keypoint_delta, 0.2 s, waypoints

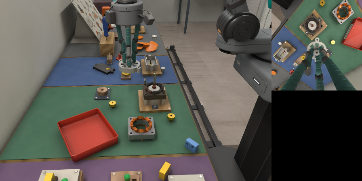R -25 335 694, 1 100 0, 4 0 -100, 24. Base. Camera 489, 0 56 83, 100 1 0

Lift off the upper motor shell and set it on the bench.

R480546511496500494496500506
